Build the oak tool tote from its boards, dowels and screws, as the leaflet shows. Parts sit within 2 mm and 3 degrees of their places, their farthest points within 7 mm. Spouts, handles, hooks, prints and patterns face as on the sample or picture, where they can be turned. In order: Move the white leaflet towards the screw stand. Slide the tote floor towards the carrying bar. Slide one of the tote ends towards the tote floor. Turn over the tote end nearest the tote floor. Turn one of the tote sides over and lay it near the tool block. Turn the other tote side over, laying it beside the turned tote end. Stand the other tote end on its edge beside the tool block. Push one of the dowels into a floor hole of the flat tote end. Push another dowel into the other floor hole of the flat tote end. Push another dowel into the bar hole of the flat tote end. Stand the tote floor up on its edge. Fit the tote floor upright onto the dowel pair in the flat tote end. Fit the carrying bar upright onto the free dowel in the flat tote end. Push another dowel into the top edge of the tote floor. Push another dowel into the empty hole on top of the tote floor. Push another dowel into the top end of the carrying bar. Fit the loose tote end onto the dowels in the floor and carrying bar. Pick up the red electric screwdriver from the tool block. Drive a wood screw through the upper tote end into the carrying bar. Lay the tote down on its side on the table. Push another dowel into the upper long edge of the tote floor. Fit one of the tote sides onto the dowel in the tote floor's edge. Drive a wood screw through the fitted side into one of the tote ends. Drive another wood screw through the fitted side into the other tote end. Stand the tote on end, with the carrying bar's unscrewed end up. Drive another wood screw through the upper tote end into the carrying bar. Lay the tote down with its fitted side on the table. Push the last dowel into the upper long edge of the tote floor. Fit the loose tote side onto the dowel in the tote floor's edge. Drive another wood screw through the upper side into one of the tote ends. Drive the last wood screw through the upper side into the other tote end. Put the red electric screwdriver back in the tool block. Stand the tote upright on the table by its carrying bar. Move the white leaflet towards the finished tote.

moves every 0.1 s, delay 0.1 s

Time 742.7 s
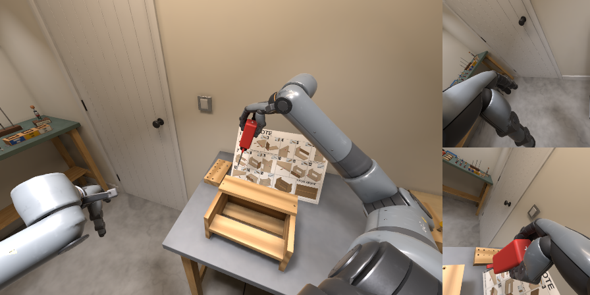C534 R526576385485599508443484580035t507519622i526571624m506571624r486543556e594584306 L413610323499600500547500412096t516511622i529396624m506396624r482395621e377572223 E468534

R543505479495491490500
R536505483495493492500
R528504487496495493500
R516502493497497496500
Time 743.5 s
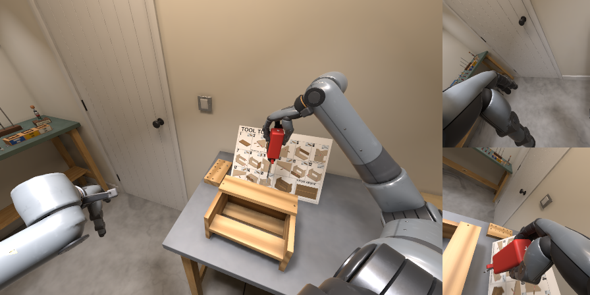C534 R546579376500600499431500573035t507519622i526571624m506571624r486543556e600585298 L413610323499600500547500412096t516511622i529396624m506396624r482395621e377572223 E468534

B500500495
B500500484
B500500469
R503499499 L502500500 B500500454
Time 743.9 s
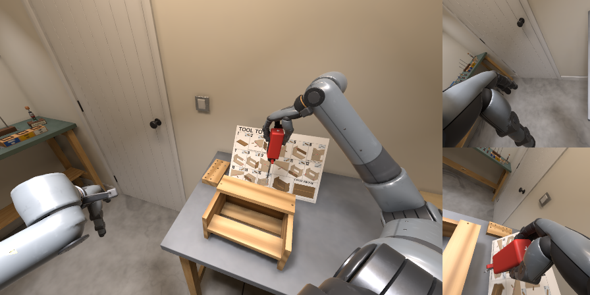C534 R546579376500600499431500573035t507520622i526571624m506571624r486543556e599585300 L414610323499600500547500412096t516511622i529396624m506396624r482395621e378572222 E468534

L503499501 B500500443
B500500435
Rt509542485 B500500429
R501498499 B500500425
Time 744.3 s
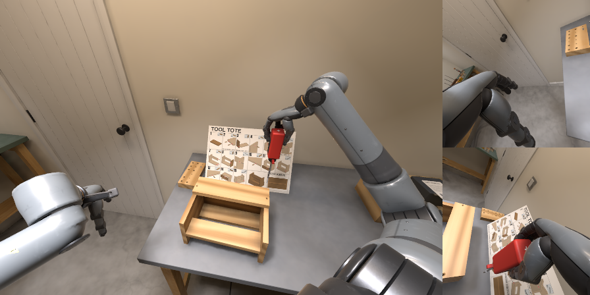C534 R546579375500600499431500573035t507520622i526571624m506571624r486543556e597585300 L414610323499600500547500412096t516511622i529396624m506396624r482395621e377572220 E468534

L500500499 B500500423
B500500424
B500500428
B500500435
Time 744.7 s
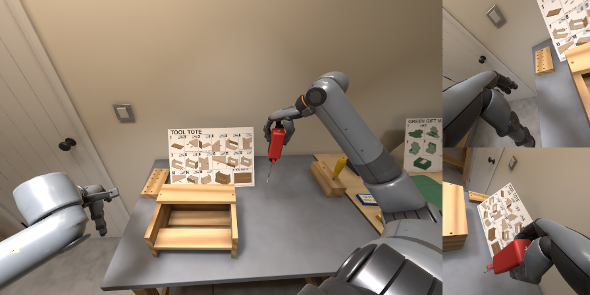C534 R547579375500600499431500573035t507520622i526571624m506571624r486543556e597585301 L414610323499600500547500412096t516511622i529396624m506396624r482395621e377572221 E468534

B500500443
R498498499 L498500498 B500500454
B500500467
R497498499 B500500481
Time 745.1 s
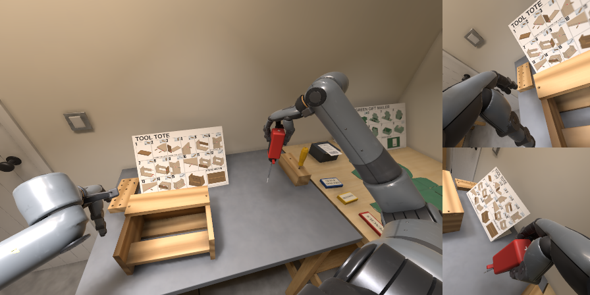C534 R546579376499600499431500573035t507520622i526571624m506571624r486543556e598585299 L414610323499600499547500412096t516511622i529396624m506396624r482395621e377572222 E468534

L498500499
R497499500
L498500498
R499498499
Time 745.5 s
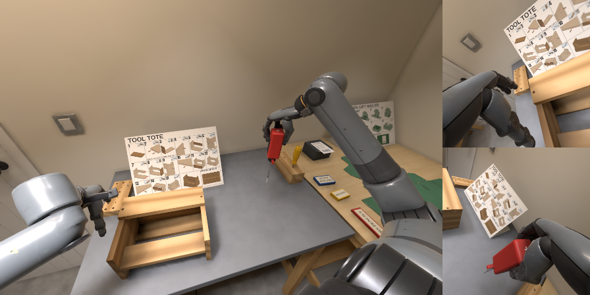C534 R546579376500600499431500573035t507520622i526571624m506571624r486543556e600585298 L413610323499600500547500412096t516511622i529396624m506396624r482395621e377572224 E468534

hold
hold
hold
hold
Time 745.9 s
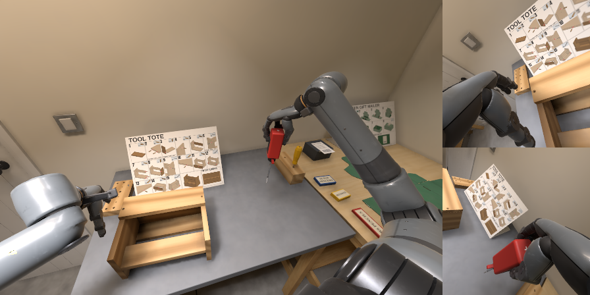C534 R546579376500600499431500573035t507520622i526571624m506571624r486543556e599585298 L413610323499600500547500412096t516511622i529396624m506396624r482395621e377572223 E468534

R489490495500496500500
R479480491500491500500
R472474489500488500500
R469474487500486500500
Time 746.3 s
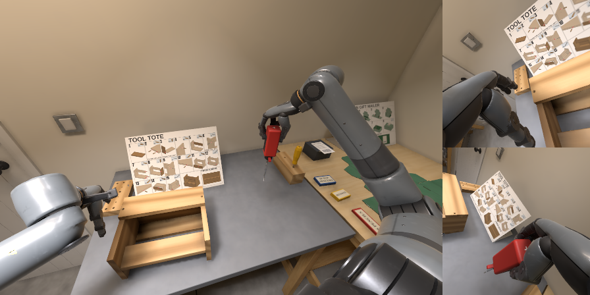C534 R540574373500600499425500567035t507520622i526571624m506571624r486543556e599583301 L413610323499600500547500412096t516511622i529396624m506396624r482395621e377572223 E468534

R468477487500486501500
R468482487500486501500
R468488487500485501500
R468493487500486501500
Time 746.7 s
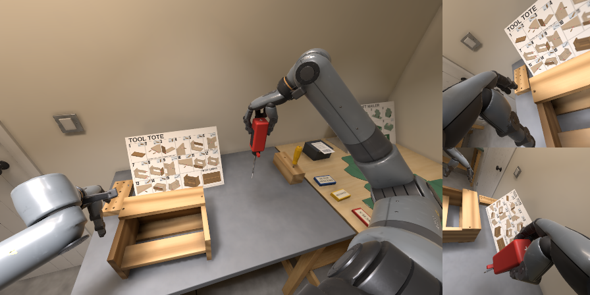C534 R527566368500600499413500549035t507520622i526571624m506571624r486543556e596575308 L413610323499600500547500412096t516511622i529396624m506396624r482395621e377572223 E468534

R468496487500486501500
R468498487501486501500
R467498486501485501500
R467499486500485500500
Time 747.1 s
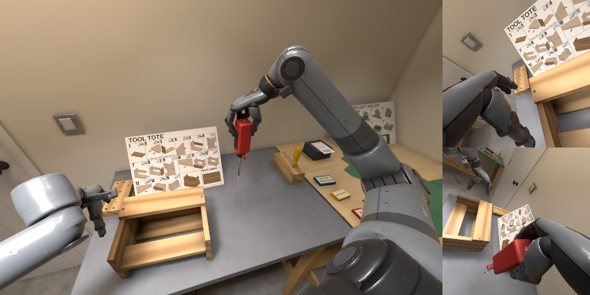C534 R513565363499600500405499530035t507520622i526571624m506571624r486543556e592572313 L413610323499600500547500412096t516511622i529396624m506396624r482395621e377572223 E468534

R468499487500486500500
R468499487500486501500
R468499487500486501500t511542486
R468499487500486501500
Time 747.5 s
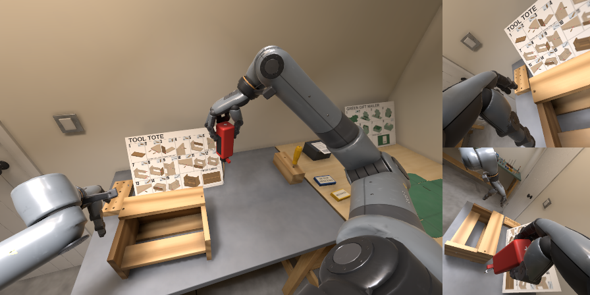C534 R499565357500600500400500508035t507520622i526571624m506571624r486543556e586569319 L413610323499600500547500412096t516511622i529396624m506396624r482395621e377572223 E468534

R468498487500486501500
R468498487500486501500
R472499488500487501500
R478499490500490501500
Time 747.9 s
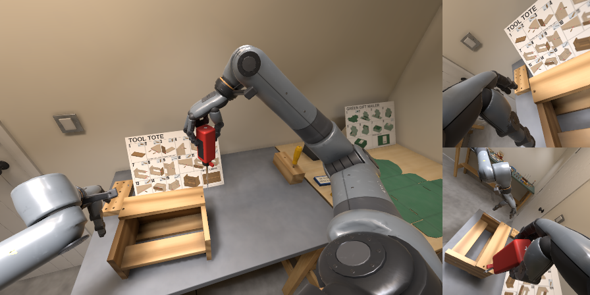C534 R485564352499600500401499487035t507520622i526571624m506571624r486543557e576569326 L413610323499600500547500412096t516511622i529396624m506396624r482395621e377572223 E468534

R488499494500495500500
hold
hold
R501498500500500501500
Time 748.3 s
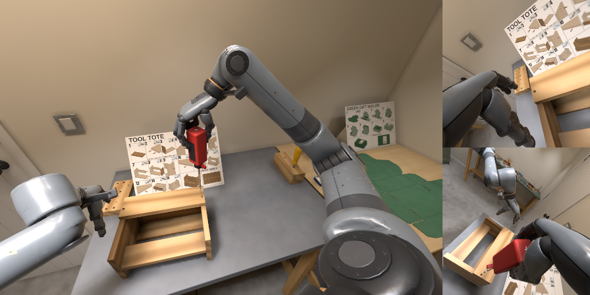C534 R480565350499600500402499480035t507520622i526571624m506571624r486543557e570569329 L413610323499600500547500412096t516511622i529396624m506396624r482395621e377572223 E468534

hold
R500500500
R502504499
R505508499
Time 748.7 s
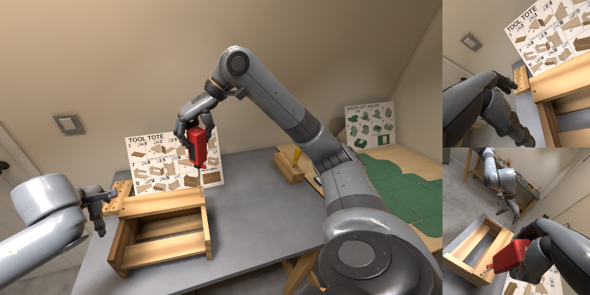C534 R481565350499600500402498480035t507520622i526571624m506571624r486543557e570569329 L413610323499600500547500412096t516511622i529396624m506396624r482395621e377572223 E468534

R504506499
R502502500
hold
hold
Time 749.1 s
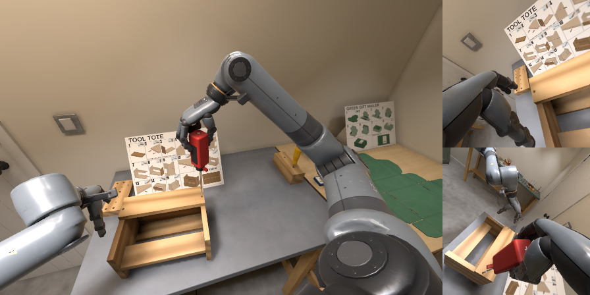C534 R482567350498600500402498480035t507520622i526571624m506571624r486543557e572571328 L413610323499600500547500412096t516511622i529396624m506396624r482395621e377572223 E468534

hold
R500498499
hold
R500498499
hold
R499499499
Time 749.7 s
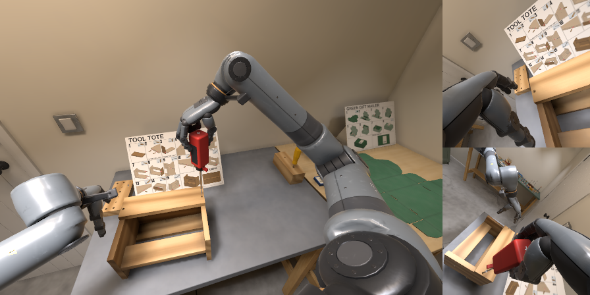C534 R482567350499600500402498480035t507520622i526571624m506571624r486543557e572571328 L413610323499600500547500412096t516511622i529396624m506396624r482395621e377572223 E468534

hold
hold
R501501499
R502504499
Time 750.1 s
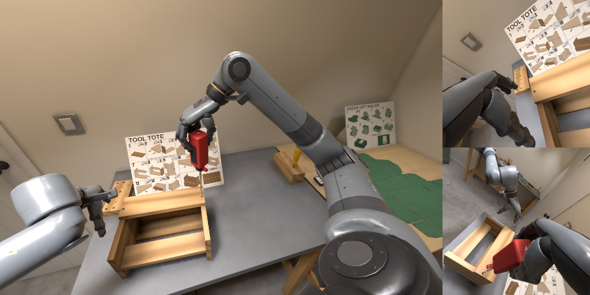C534 R481567350499600500402499480035t507520622i526571624m506571624r486543557e572571328 L413610323499600500547500412096t516511622i529396624m506396624r482395621e377572223 E468534

R502506500
R501505500
R500503499
hold
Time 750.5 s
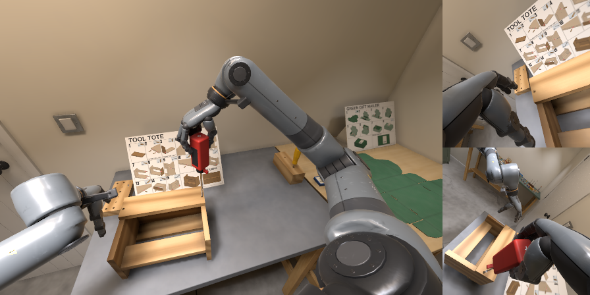C534 R482570350498600500402498481035t507520622i526571624m506571624r486543557e573572327 L413610323499600500547500412096t516511622i529396624m506396624r482395621e377572223 E468534

hold
hold
R500502499
R500506500
R500509500
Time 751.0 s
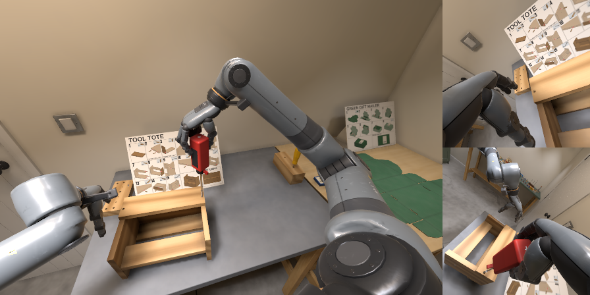C534 R482571350499600500402498480035t507520622i526571624m506571624r486543557e573572327 L413610323499600500547500412096t516511622i529396624m506396624r482395621e377572223 E468534

R501508499
R501508499
R500507500
hold
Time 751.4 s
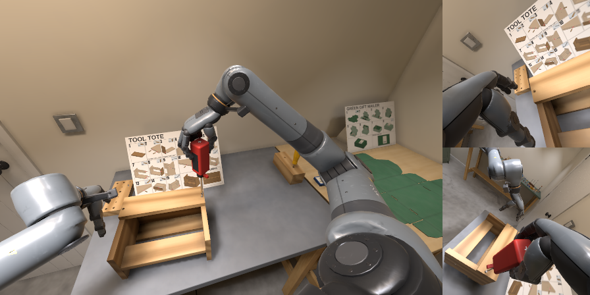C534 R482574350498600500402498480035t507520622i526571624m506571624r486543556e574574326 L413610323499600500547500412096t516511622i529396624m506396624r482395621e377572223 E468534

R500507500
hold
hold
hold
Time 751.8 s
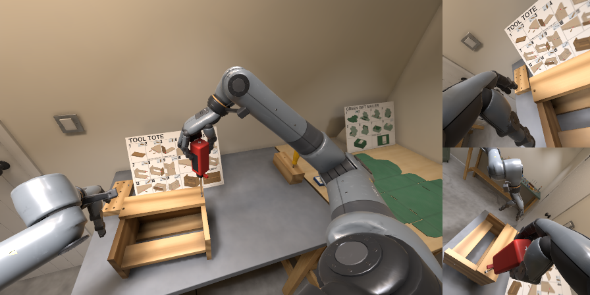C534 R482575350498600500402498480035t507519622i526570624m506571623r486543556e574574326 L413610323499600500547500412096t516511622i529396624m506396624r482395621e377572224 E468534

R501507501
hold
R500507501
hold
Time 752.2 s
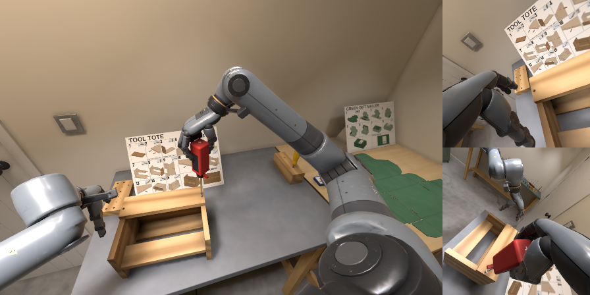C534 R482575350498600500402498480035t507519622i526570624m506571623r486543556e574574326 L413610323499600500547500412096t516511622i529396624m506396624r482395621e377572224 E468534

R500507501
hold
hold
R501507501
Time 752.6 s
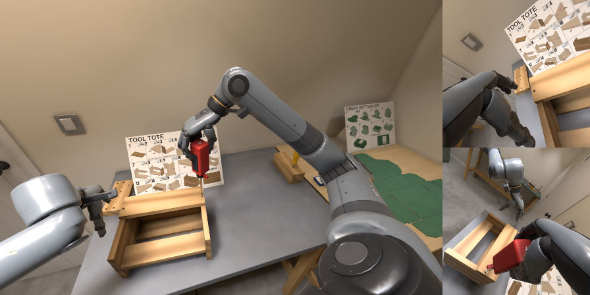C534 R482575350498600500402498480035t507519622i526570624m506571623r486543556e574575326 L413610323499600500547500412096t516511622i529396624m506396624r482395621e377572224 E468534

hold
R500507501
hold
R500508501
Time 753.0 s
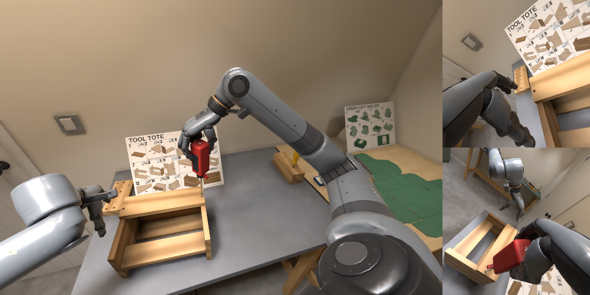C534 R482575350498600500402498480035t507519622i526570624m506571623r486543556e574575326 L413610323499600500547500412096t516511622i529396624m506396624r482395621e377572224 E468534

hold
hold
Rt511542485m500479490
hold
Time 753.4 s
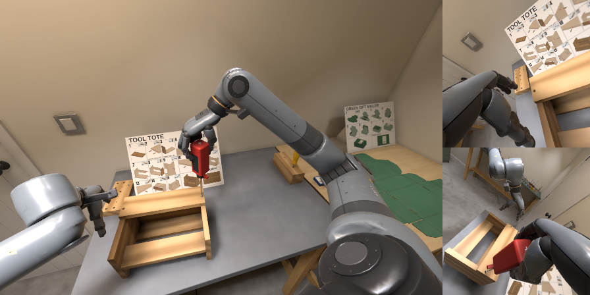C534 R482575350498600500402498480035t506519622i526570624m506571623r486543556e574575326 L413610323499600500547500412096t516511622i529396624m506396624r482395621e377572224 E468534

R500508501
hold
hold
hold
